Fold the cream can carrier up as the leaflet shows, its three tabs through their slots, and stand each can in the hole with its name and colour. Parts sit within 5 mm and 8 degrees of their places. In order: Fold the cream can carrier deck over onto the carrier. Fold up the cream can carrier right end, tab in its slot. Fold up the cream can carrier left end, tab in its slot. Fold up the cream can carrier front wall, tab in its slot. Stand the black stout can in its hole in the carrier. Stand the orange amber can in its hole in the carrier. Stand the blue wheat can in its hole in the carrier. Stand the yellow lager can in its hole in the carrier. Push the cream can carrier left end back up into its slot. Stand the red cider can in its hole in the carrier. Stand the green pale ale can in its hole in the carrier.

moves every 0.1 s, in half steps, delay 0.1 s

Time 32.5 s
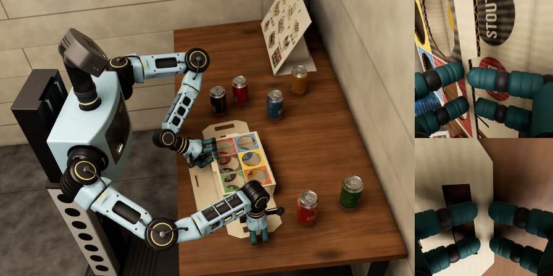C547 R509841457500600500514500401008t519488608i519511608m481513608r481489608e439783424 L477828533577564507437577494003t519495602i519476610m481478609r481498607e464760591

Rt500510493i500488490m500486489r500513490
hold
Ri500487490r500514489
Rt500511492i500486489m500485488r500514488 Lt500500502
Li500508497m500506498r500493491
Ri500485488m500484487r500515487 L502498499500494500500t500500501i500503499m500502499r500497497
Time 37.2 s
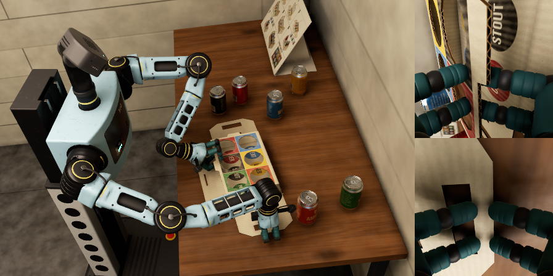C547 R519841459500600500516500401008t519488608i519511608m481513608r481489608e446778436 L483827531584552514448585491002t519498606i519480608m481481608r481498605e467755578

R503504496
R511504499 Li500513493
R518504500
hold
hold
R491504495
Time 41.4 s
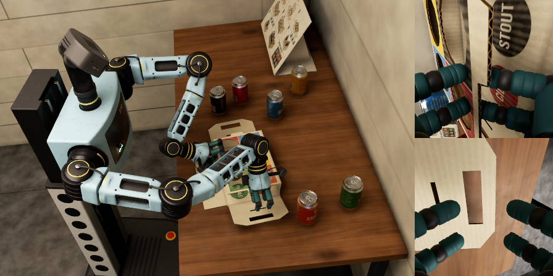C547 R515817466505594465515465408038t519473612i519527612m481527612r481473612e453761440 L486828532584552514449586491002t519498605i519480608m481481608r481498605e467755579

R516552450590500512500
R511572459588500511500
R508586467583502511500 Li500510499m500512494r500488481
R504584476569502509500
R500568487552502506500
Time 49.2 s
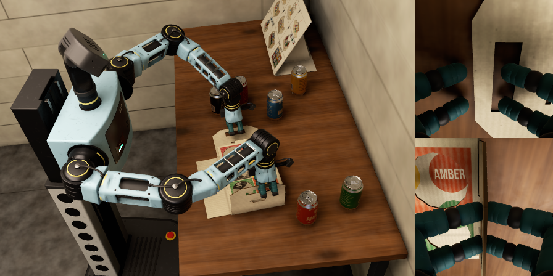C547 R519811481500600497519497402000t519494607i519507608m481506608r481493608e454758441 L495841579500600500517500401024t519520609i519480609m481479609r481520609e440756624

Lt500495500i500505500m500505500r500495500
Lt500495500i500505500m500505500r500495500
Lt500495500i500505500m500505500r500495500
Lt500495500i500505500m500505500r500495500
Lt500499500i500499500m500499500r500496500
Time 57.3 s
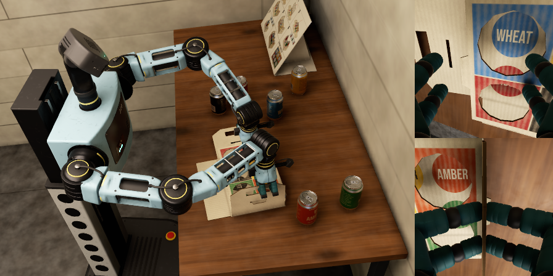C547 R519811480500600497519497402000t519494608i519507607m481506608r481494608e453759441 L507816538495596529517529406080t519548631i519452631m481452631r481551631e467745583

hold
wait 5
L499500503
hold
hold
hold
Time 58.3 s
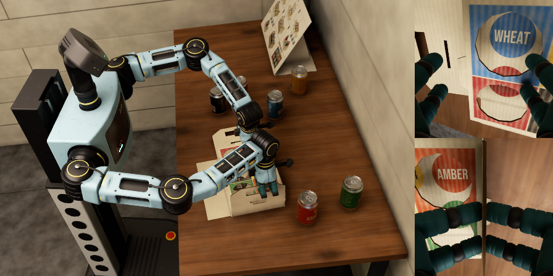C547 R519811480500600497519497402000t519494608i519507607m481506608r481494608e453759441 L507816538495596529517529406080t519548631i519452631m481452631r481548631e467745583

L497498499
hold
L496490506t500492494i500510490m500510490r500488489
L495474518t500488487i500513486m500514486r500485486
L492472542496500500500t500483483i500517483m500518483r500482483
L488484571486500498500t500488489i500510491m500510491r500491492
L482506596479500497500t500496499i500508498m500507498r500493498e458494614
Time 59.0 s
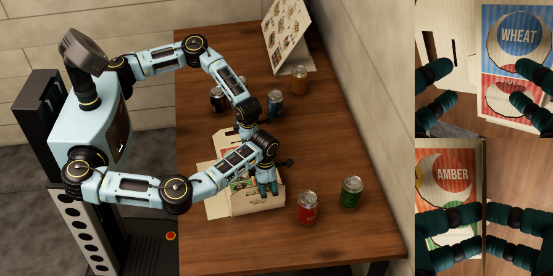C547 R519811480500600497519497402000t519494608i519507607m481506608r481494608e454759441 L506813541495596527517528405049t519533617i519467617m481468617r481532617e466743586

L477524613471500496500t500497496i500504496m500503496r500497496
L475536621469500495500t500495497i500507497m500507497r500493497
L474540624467500496500t500488493i500517491m500517491r500483491
L476548619462500494500t500499499i500502498m500502498r500498498
L478558604453500494500t500495496i500508494m500508494r500492494
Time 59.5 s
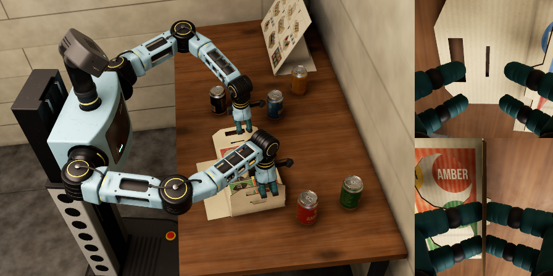C547 R519811480500600497519497402000t519494608i519507607m481506608r481494608e453759441 L502818563499600508517508402026t519522611i519480611m481480611r481520611e454745611

L480566583447500492500t500506500i500491501m500491501r500509501
L486568558444500490500
L493564535448498490500t500505502r500508503
L496554520455498491500
L498544510465498493500
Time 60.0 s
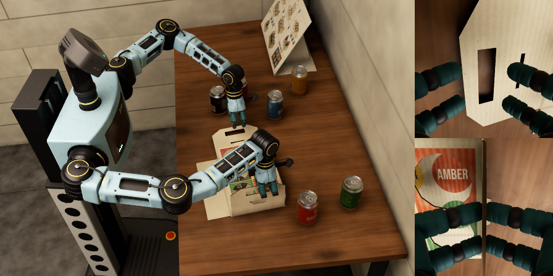C547 R519811481500600497519497402000t519494608i519507607m481506608r481494608e453759441 L500832576504595470516469406038t519527612i519473611m481473611r481527612e435753628

L499536503475498494500
L500526496483500497500
L501516484489500496500
L502506477
L502496472495500498500
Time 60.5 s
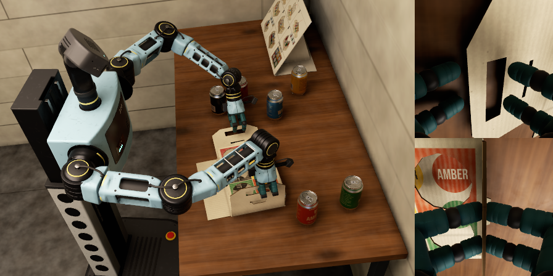C547 R519811481500600497519497402000t519494608i519507607m481506608r481494608e454759441 L500837576507591458516458411039t519528612i519473611m481473611r481527612e433755629

L502486472496500500500
L502476477496500500500
L502464481
L502454486
L501456488
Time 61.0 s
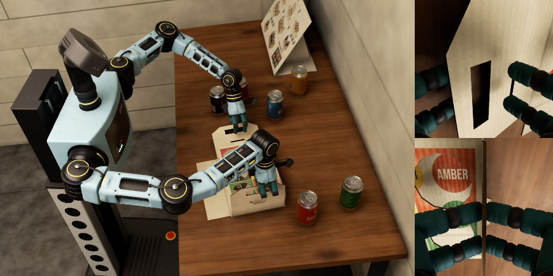C547 R519811481500600497519497402000t519494608i519507607m481506608r481494608e454759441 L501834571507589456515455412039t519528612i519473612m481473611r481527612e434755629

hold
hold
hold
L497496499
hold
hold
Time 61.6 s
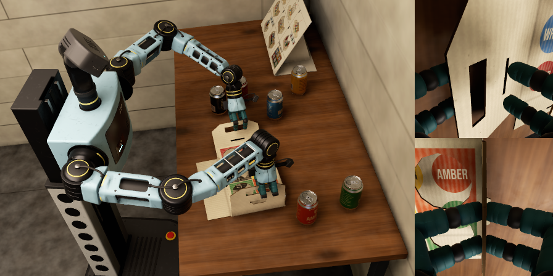C547 R519811480500600497519497402000t519494608i519507607m481506608r481494608e453759441 L501829570507589456515455412039t519528612i519473612m481473612r481527612e433754629

L499496498t500502502i500497503m500497503r500503502
L498490496t500506505i500493506m500492506r500507505
L501470488i500492506m500492506e505490497
L503452479t500507505i500489507m500489507r500508506e507484496
L504438467504500500500i500491506m500491506e513482494
L505436460507500501500t500505506i500490508m500490508r500506507e520478490
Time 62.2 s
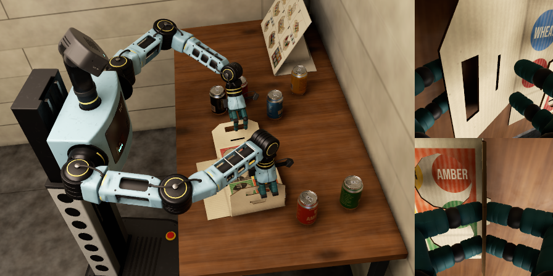C547 R519811480500600497519497402000t519494608i519507607m481506608r481494608e453759441 L501824568507589456515455412057t519535618i519462619m481462619r481535618e433753629

L506440457512500501500t500504505r500504505
L506446457515500504500t500504507i500495509m500495509r500505508
L505450460520500504500t500504506i500498507m500498507
L504456462524500504500t500504507i500498508m500498508r500505507
L504476458526500503500t500503505i500500506m500500506
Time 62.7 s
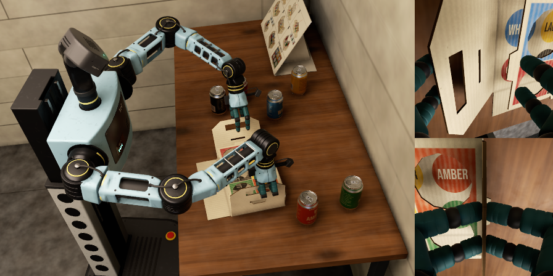C547 R519811481500600497519497402000t519494608i519507607m481506608r481494608e454759441 L502813561506593464516464408076t519542627i519450630m481450630r481542627e438748626

L505498455529500504500t500505503i500499503m500499503r500505503
L507516454531500505500i500501501m500501501
L506524457536500505500i500502500m500502500
L504522462538500506500i500503500m500503500
L503518470541500507500i500503499m500504499
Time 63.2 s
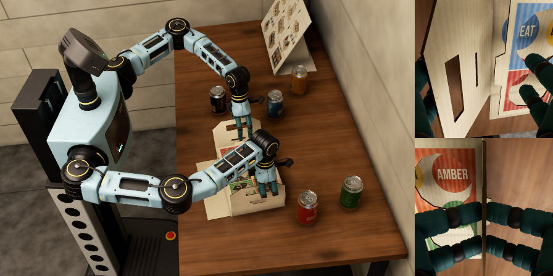C547 R519811481500600497519497402000t519494608i519507607m481506608r481494608e454759441 L504814554503599484517484403083t519548631i519448634m481448634r481548631e449745617

L501512475544500508500i500503498
Ri500484484m500485488r500516483 L501508479546500507500i500503498m500503498
L501504479546500507500i500503498
L501502479543500506500m500502498
L501500479538500506500
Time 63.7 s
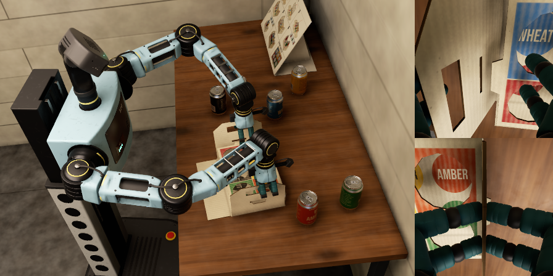C547 R519811481500600497519497402000t519494608i519507607m481506608r481494607e454759441 L504816550497599513517514402079t519548631i519453632m481452632r481548631e459743603

L501500479533502504500
L502498477524502504500i500500499
L501496475519500502500
L501496470512500501500
L502498468509500500500i500499500r500503500
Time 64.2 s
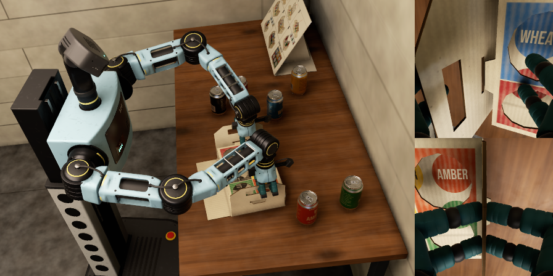C547 R519811481501600497519497402000t519494608i519507607m481506608r481494607e454759441 L505816546494595532516532407079t519548631i519453630m481453631r481546631e465743589

L503498465502500499500
L505496464497500499500m500499500
L505496464492500497500r500504500
L505498464490500498500r500502500
L503498470i500500501r500499500
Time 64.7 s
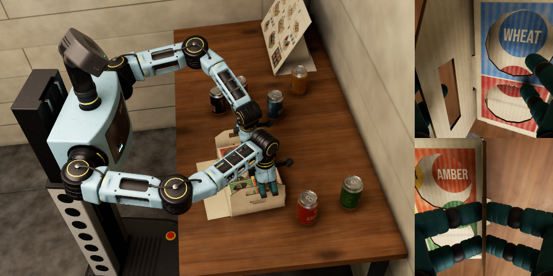C547 R519811481501600497519497402000t519494608i519507607m481506608r481494607e454759441 L506815540494595531516532407080t519548631i519452630m481452631r481549631e467743583

L502500477r500499500
hold
L499500489m500502501
Li500504501m500503501
Li500505501m500505501
L499500494i500506501
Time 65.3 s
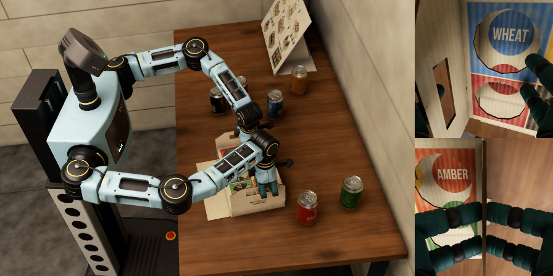C547 R519811480500600497519497402000t519494608i519507607m481506608r481494607e453759441 L507815536495596528517529406084t519548631i519448631m481448630r481549631e467744581

Li500507501m500507501
L498498496i500508501m500507501
L497486504i500508501m500508501
L493470512i500508501
L486438511502502499500i500507501m500506501e493464517
L471414505502506499500t500495498i500502500m500502500r500495498e489450519
L439414485505520497500t500489489i500498500m500498500r500488488
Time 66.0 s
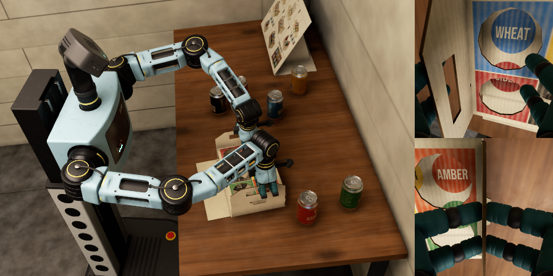C547 R519811480500600497519497402000t519494608i519507607m481506608r481494607e453759441 L506812537495596528516529406077t519548631i519455632m481455631r481549631e466741584

R497500504 L407430461507536496500t500492496i500506499m500507499r500493499
R495490509495500498500 L380452441511552495500t500489502i500522493m500522492r500481501
R494476514489500496500 L367472429513564494500t500500499i500504493m500505492r500497494
R494464519485500496500 L372492420514570493500t500499492i500500490m500499490
R493456521483500497500 L386510413514574493500i500495491m500494492
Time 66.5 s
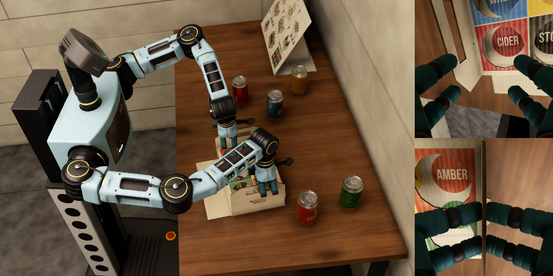C547 R519810481501600495519495402000t519494608i519507607m481506608r481494607e454758442 L489799530506594533494533406051t519535628i519469628m481469627r481533628e465732584

R494454523481500498500 L411530403514574493500t500494499i500509497m500509497r500492499
R494458521483500497500 L432544397513576494500t500500498i500500496m500500497r500501498
R495470513488500497500 L448556394512574492500t500501499i500498499
L458562391512574492500i500495498
L463568393512576492500
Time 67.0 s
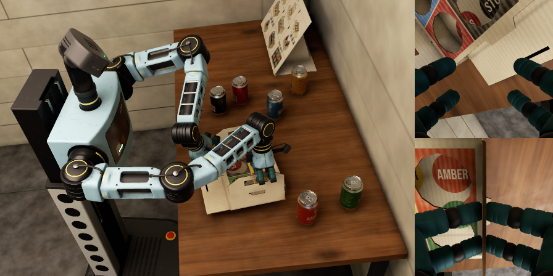C547 R518803485503599484519483403000t519494608i519507607m481506608r481494607e455753448 L473804511528590533452543424053t519535620i519466620m481466620r481534620e466732565

R496496502 L468570398509576491500
L475576417509572491500
L482580440509568491500
L490584467508562494500
R498498501 L497584486508556494500
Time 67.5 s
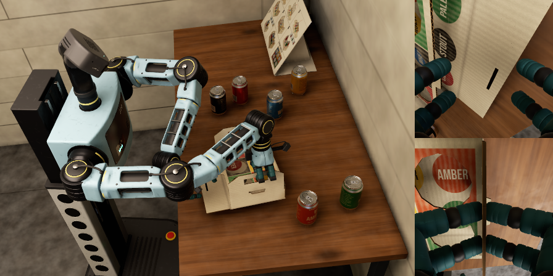C547 R518802485503598482519482403000t519494608i519507607m481506608r481494607e455753449 L468818492547585522425552459057t519536619i519463619m481463619r481536619e463738546

L513570500505544496500
R497500499 L528554507503534496500
R499512494504500500500 L543532510
R498526487510500502500 L550514511
R500536482514500502500 L542492508499504503500
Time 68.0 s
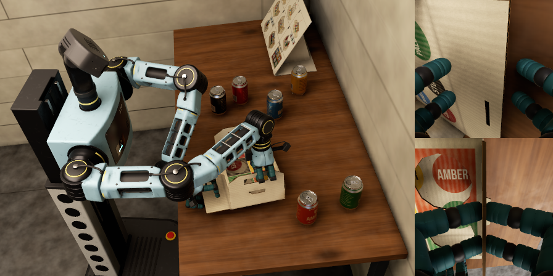C547 R518802485503598483519482403000t519494608i519507607m481506608r481494607e455753449 L472831491555583511418556484057t519536619i519463619m481463619r481536619e463742544

R501542479517500503500 L532476507498502510500
R500544478517500503500 L529460506497500517500
R499542480517500503500 L532454507496500524500
R497532486 L537456507494500534500
L539464508493500541500r500497499
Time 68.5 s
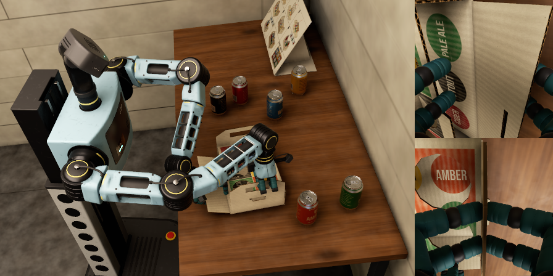C547 R519810481501600493518493402000t519494608i519507608m481506608r481494607e454757443 L478828492548587509414549485057t519538619i519465619m481464619r481538620e465739551

L544472508491498545500
R492508502502498499500t500510491i500484485m500484485r500515487 L545478505490498547500t500497499i500490502m500491502
L540488505490498547500i500487503m500490503
L538490504489498546500m500485504
L529496504491500540500t500496499i500497501m500496501r500498500
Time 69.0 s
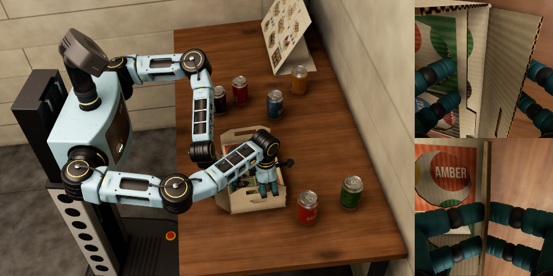C547 R519811480500600497518497402000t519495607i519508608m481505608r481493607e454758442 L485823493521598505404522484057t519538619i519465619m481466618r481537619e467741561

L526496503493500530500i500501500m500501500
R496504500 L525496501494500521500
R496504500 L526496498496498515500t500496499
L526494494499498507500
R495504503 L529494490500498500500
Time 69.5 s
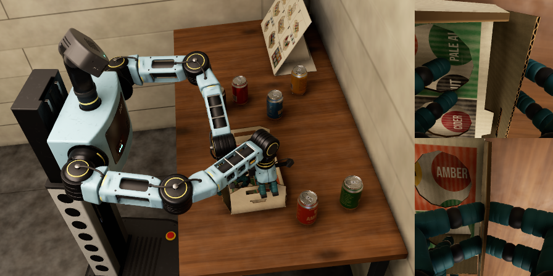C547 R519811481501600497518497402000t519495607i519508608m481505608r481493607e454758442 L490823494501600501401501483059t519537619i519462619m481465619r481536619e468746563

R494504505 L530494488500500496500m500497500
R495504507 L528494489501500493500t500496499m500499500
L521496492
hold
L508498498499498498500
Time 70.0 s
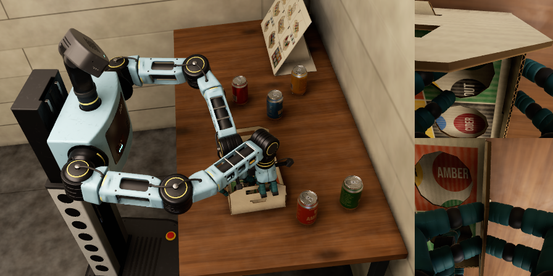C547 R519811481501600497518497402000t519495607i519508607m481505608r481493607e454758442 L495822492502600501401503484058t519537619i519463619m481463619r481537619e468746560

L506498499r500498499
hold
Lr500497499
Rt500507494i500488490m500487489r500513489 L502498499t500495498
R493502504t500502498i500495497m500495497r500505497 L490494498t500494498
R493500504t500499500i500501500m500501500r500499500 L476484496r500497499
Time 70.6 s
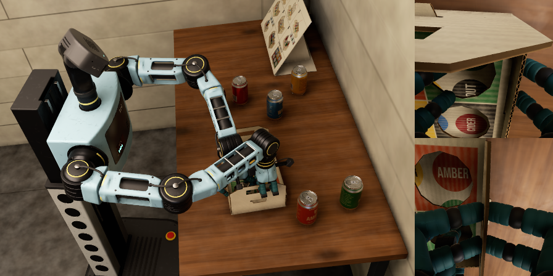C547 R519811481500600497519497402000t519495607i519508607m481506608r481493607e454758442 L495822492503600501401503484058t519537619i519463619m481463619r481537619e468746560

Rt500497500i500503500m500503500r500497500 L473460495
Rt500495500i500505500m500505500r500495500 L475434499r500499500
R496500500t500482500i500517501m500518500r500483501 L486406509497494499500t500497500r500501501e497448521
Rt500482501i500517501m500518500r500480501 L494392523494488496500t500500501
Rt500488501i500511501m500513500r500487501 L501396544486478494500t500503502
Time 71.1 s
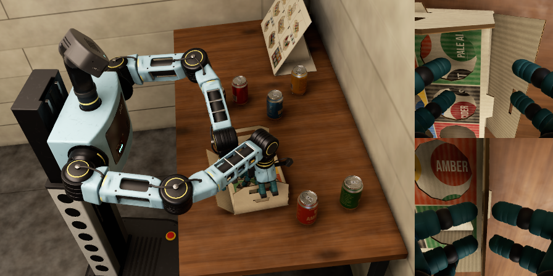C547 R518812481500600497519497402019t519483608i519518609m481516609r481483608e454759442 L492812491504600500402504482053t519532618i519463619m481463619r481536619e468741562

R498494501t500496501m500505500r500496500 L505408564480470492500t500504501r500501500
R498478501m500501501 L509420578477464489500
R498458501 L510428584474462488500
R498436496502498495500 L511434586474460488500
R499422489504496489500 L510438584474462488500
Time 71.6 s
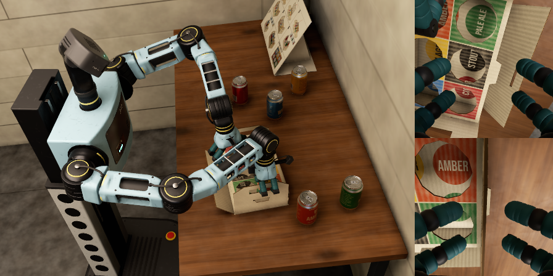C547 R519808481501600497519497402033t519475609i519525609m481525609r481475609e454757441 L494795504513598487408507461057t519536619i519463619m481463619r481537619e465732581

R504418476506492481500 L508446572478466491500
R507422463509488473500 L506456557483472493500
R509426455513486467500 L504472536
R508432454512486465500
R507442459512488470500 L498494505
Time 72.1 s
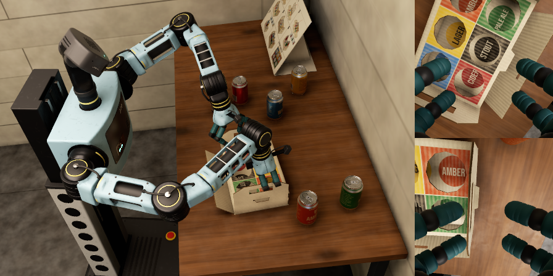C547 R521793476517599503525498403033t519475609i519525609m481525610r481475609e452753431 L496786516522595478418506443057t519536619i519463619m481463619r481537619e458730600

R505454469508490476500 L498496501500498500500
R504470480506492486500
R502484490503496492500
hold
L498500501
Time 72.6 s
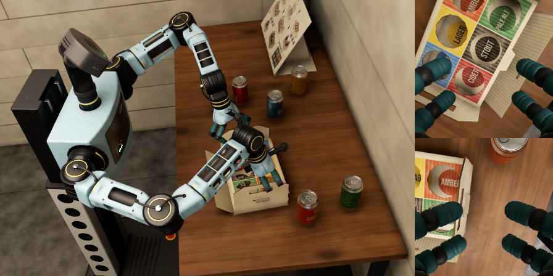C547 R522785471529595509530500405033t519475609i519525609m481525610r481475609e447752421 L496785517522595478419506442057t519536619i519463619m481463619r481537619e458729601

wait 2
R497510508498504505500t500505500i500495500m500495499r500505500 L490506498503502496500t500488490i500512490m500512490r500488490
R497522517495508513500 L485516496506504495500
R498542532492512524500t500501500i500499500m500499500r500501500 L474528493511508490500i500511491m500511491e506492484
R497556544489516532500t500503498i500494497m500495497r500506497 L468538489515512486500t500497499i500507497m500506497r500494497
R497564548488520535500t500501500i500499500m500499500r500501500 L461546488519514484500t500499500i500502499m500502499r500498499
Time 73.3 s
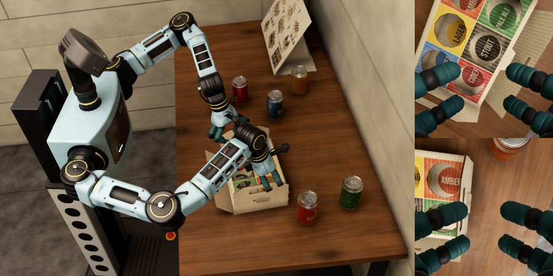C547 R522788473524597506527499404026t519479609i519521609m481521609r481479609e449752424 L494787516524595480418510444035t519525610i519474611m481474610r481526610e458729600

R496564546488520535500 L455550486521516483500t500496497i500505497m500506497r500494497
R495560536491516527500 L453552485522516481500t500500499i500499499m500500499r500500499
R494554525494510519500 L453554485522516481500m500499500r500501500
R495550513495506509500 L453554485522516481500
R496548506 L452554483522516481500
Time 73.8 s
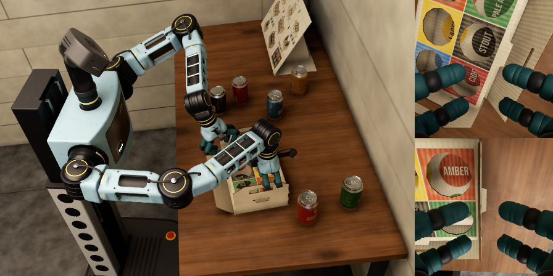C547 R522801481502600498516497401023t519480609i519520609m481520609r481480609e454753443 L487797514534593491415527455030t519523609i519477609m481478608r481523608e461728593

R498546501 L452554483523516482500
R498542501t500505500i500495500m500495500r500505500 L453554485523516482500
R497530499500500500500 L455554484522516481500
Rt500505500i500495500m500495500 L453554485522516481500
Rt500505500i500495500m500495500r500505500 L453554485522516481500e509512409
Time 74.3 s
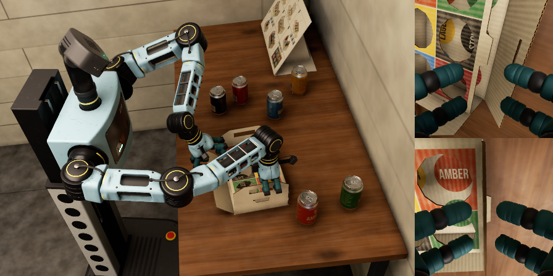C547 R522810482501600497515497401017t519484609i519517609m481517609r481483609e454756446 L478808511546589500415544470032t519524609i519476609m481476609r481524609e464729579

Rt500505500i500495500m500495500r500505500 L455552486522514481500
Rt500505500i500495500m500495500 L467550487519512484500
Rt500505500i500495500m500495500r500505500 L480548492515510486500
Rt500505500i500495500m500495500r500505500 L498544496511508490500
Rt500505500i500495500m500495500 L512538501507506492500
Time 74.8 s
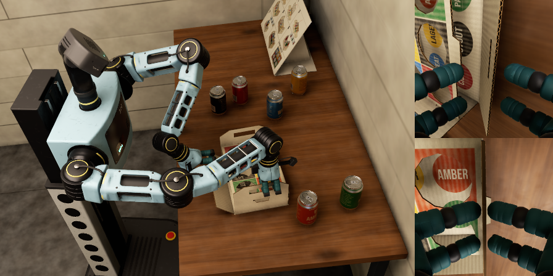C547 R521811482500600497515497401003t519491609i519510609m481510609r481489609e454757446 L471819508556582508419557484032t519524609i519476609m481476609r481524609e466732562

Rt500499500i500501500m500500501r500505500 L522536505504502494500
Rt500502498i500496497m500497497r500503498 L529532506
Rt500507494i500489491m500489491r500509492 L529528506500500496500
Rt500512490i500483485m500484485r500514486 L527524505499500498500
R496502502t500511490i500483484m500483484r500515485 L524510504498500505500
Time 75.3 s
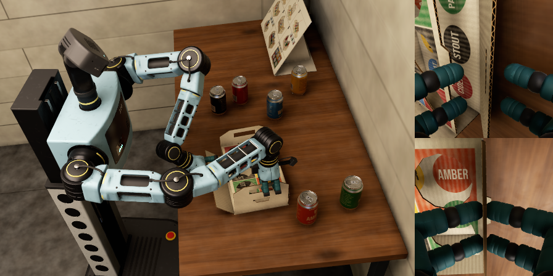C547 R521811482500600497515497401000t519493609i519508609m481508609r481493609e454757446 L475826509560579510421561488032t519524609i519476609m481476609r481524609e466736559

R496504502i500484485m500484485r500515486 L524498504496500515500
Rm500485486 L523490506496500529500
R498502501t500510492i500485486 L522488505494500538500
L522488505492500544500
R497502499 L521490503492500546500
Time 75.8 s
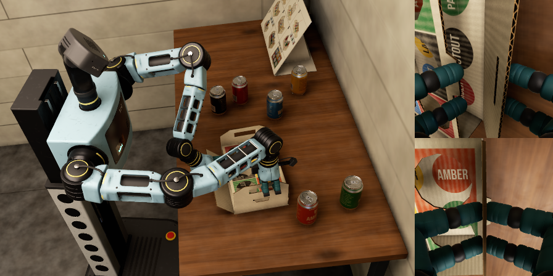C547 R521811482501600497515497401000t519494608i519507608m481507607r481494607e454757446 L480827510550586508415551487032t519524609i519476609m481476609r481524609e467735566

L521492503492500548500
L523494502491500549500
L523494502491500549500
L523494502492500546500t500499500
L523496502493500541500
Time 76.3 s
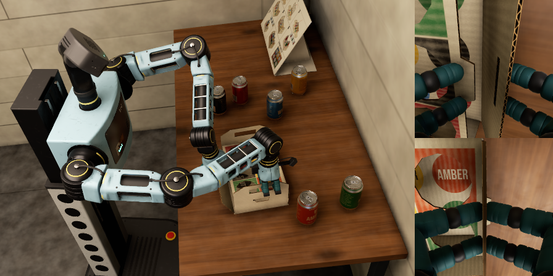C547 R521811482501600497515497401000t519494608i519507608m481507607r481494607e454757446 L484826510520598504403520485033t519525609i519476609m481476609r481525609e467737576

L521496503494500534500r500499500
L521496503494500525500
L519496502496500520500
L519498502496500515500
L517498503497500512500
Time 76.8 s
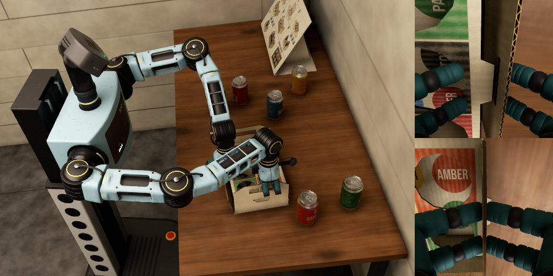C547 R521811482501600497515497401000t519494608i519507608m481507607r481494607e454757446 L488825511498600500401498485033t519525610i519476609m481477609r481525609e467742579

Lt500498499r500498499
L507500501
hold
hold
Lt500498499
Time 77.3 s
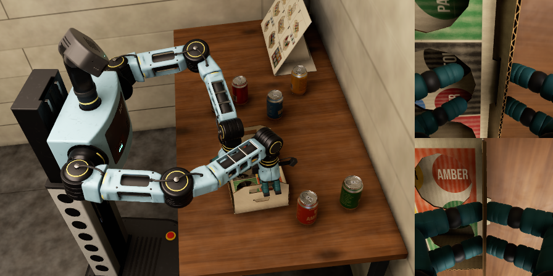C547 R522811482500600497515497401000t519494608i519507608m481506607r481494607e454757446 L490825511492600498401492485033t519525609i519476609m481476609r481524609e467744579

hold
hold
L498500501500502504500t500498499
L498500501499502512500
L498502501499502516500
L498504501498502519500
